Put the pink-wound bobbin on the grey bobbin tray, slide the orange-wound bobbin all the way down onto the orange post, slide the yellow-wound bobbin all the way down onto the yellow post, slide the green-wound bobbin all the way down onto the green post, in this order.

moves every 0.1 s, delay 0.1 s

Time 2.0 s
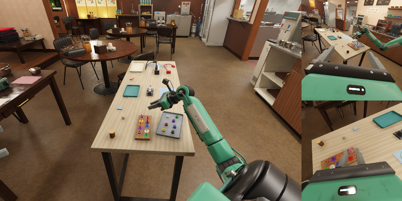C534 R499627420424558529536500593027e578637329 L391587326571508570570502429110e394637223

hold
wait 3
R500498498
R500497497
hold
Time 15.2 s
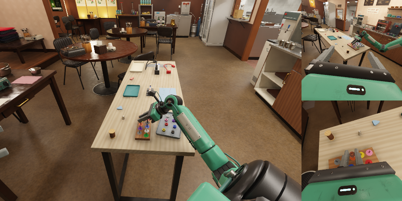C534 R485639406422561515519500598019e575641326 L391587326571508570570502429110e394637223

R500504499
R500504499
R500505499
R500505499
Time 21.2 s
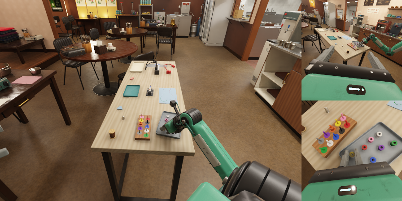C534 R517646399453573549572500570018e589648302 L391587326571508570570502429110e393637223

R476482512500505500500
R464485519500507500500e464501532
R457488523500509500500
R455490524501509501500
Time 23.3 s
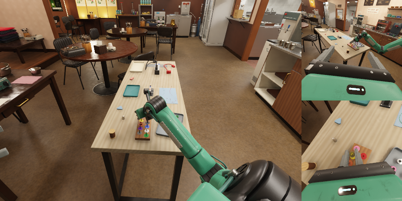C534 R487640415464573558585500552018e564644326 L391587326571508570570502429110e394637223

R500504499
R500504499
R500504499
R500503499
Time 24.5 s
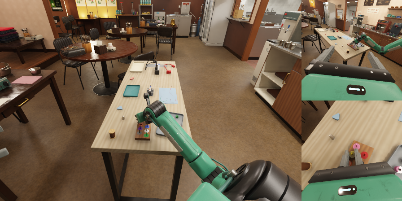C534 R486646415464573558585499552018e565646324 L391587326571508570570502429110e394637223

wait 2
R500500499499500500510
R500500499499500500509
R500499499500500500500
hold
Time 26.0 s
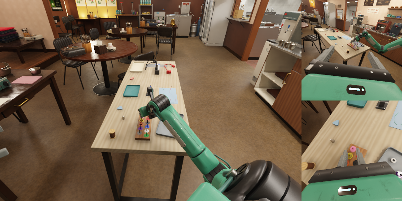C534 R492637416464572560586500551027e568644325 L391587326571508570570502429110e394637223

R546503509505503502500e528501482
R547505509505503502500
R546505508505503502500
R547505508504504502500
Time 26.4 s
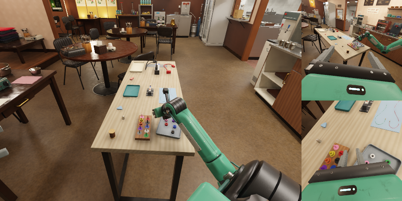C534 R511639421465566566588500547027e580644318 L391587326571508570570502429110e393637223

R546505508504504502500
R543505508505503502500
R535506506504503502500
R526506504503502502500
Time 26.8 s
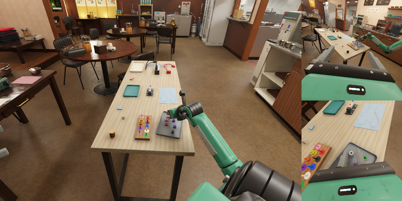C534 R531641425466561572590500543027e590644309 L391587326571508570570502429110e393637223

R515505502502501501500
R508504501
R503501500
R501499499
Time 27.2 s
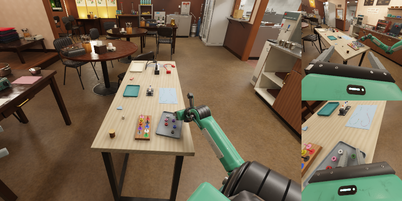C534 R539644426466558574591501541027e593644306 L391587326571508570570502429110e393637223

hold
hold
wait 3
R500503498
R500508498
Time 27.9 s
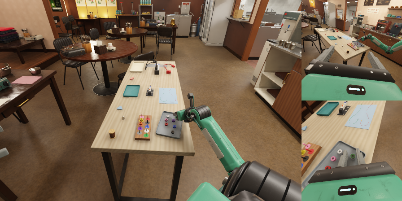C534 R539644426466558574591500541027e593644305 L391587326571508570570502429110e393637223

R500510498
R500507498
hold
R500500499
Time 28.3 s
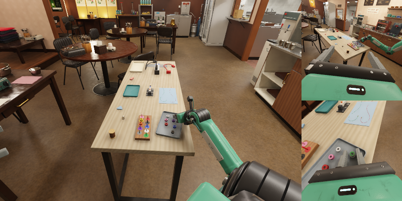C534 R539648426466558574591500541027e592645304 L391587326571508570570502429110e393637223

hold
hold
R500498499500500500473
hold
hold
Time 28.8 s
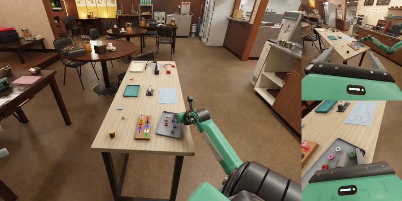C534 R539649426466558574591500541026e592645304 L391587326571508570570502429110e393637223

hold
R500498499
R500492499
R499486497
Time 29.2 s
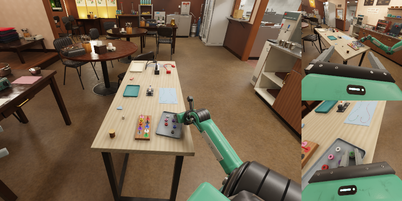C534 R539649426466558574591500541019e592645304 L391587326571508570570502429110e393637223

R491484491501498500500
R482484484501496500500
R472487474500494500500
R464490467500492500500e495505495
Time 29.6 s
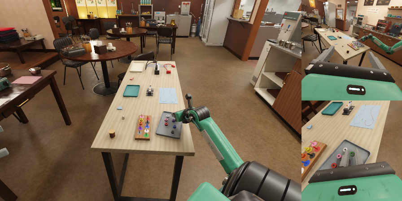C534 R534642421463558573589500545019e593645304 L391587326571508570570502429110e393637223

R460492465500491500500e493507494
R459493464500491500500
R459492463500491500500
R459493462500491500500
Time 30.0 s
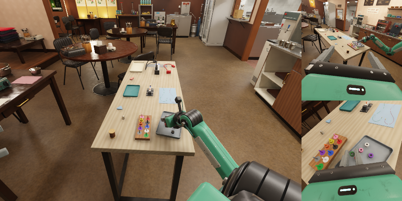C534 R519639408456558569584500554019e591647301 L391587326571508570570502429110e393637223

R459494463500491500500
R461495465500491500500
R468496471500492500500
R476499478500494500500
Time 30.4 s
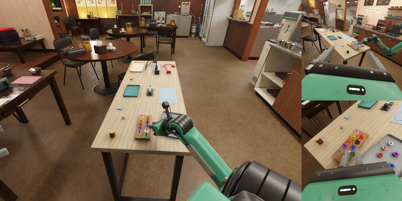C534 R500637392447558562575499566019e587650300 L391587326571508570570502429110e394637223

R485501486500496501500
R492502492
R497501496500499500500
hold
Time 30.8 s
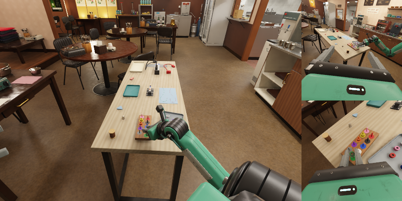C534 R494638387443558559572500569019e585651299 L391587326571508570570502429110e393637223

hold
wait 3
R501500500
R501502500
R501504500
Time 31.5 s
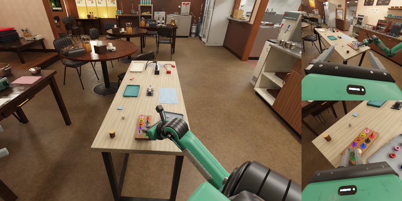C534 R494638387443558559572500570019e585651299 L391587326571508570570502429110e393637223

R501504499
R500504499
R500504499
R500505499
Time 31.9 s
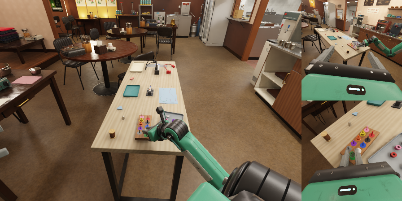C534 R494640387443557559572500570019e585651298 L391587326571508570570502429110e393637224

R500504499
R500504499
R500504499
R500504499
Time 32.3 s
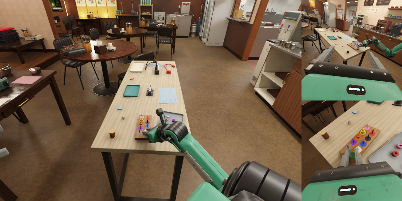C534 R494643387443558559572500570019e586651297 L391587326571508570570502429110e393637223

R500503499
R500503499
R501504499
R501503499
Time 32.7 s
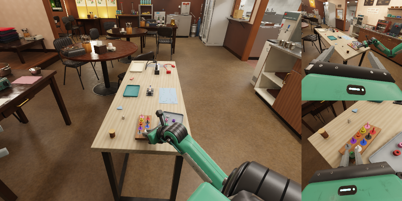C534 R494645387443558559572500570019e586652296 L391587326571508570570502429110e393637223

hold
hold
R500500499500500500510
R500500499500500500508
hold
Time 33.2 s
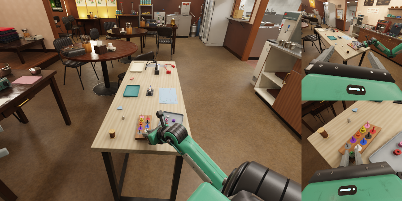C534 R494645387443558559572500570020e586652295 L391587326571508570570502429110e393637223

hold
R500496499
R500491499
R500485499
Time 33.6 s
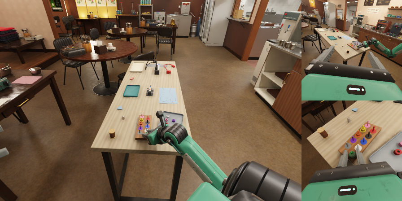C534 R494645387443558559572500570027e586652295 L391587326571508570570502429110e393637223

R500481499
R502477497
R505474493
R511471488
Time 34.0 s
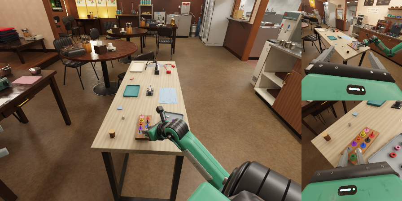C534 R494638386443558559572500570027e586651299 L391587326571508570570502429110e394637223

R516469483
R519470480
R520472478
R517478481
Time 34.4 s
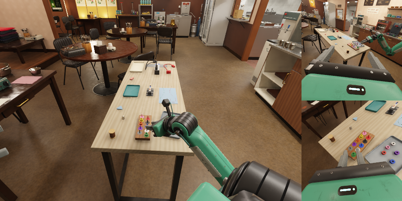C534 R500625380443558559572500569027e590648300 L391587326571508570570502429110e393637223

R512485487
R507491492
R503496496
hold
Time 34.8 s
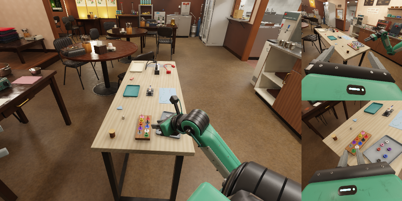C534 R506618374443558559572500569027e594646299 L391587326571508570570502429110e393637223

hold
hold
hold
hold
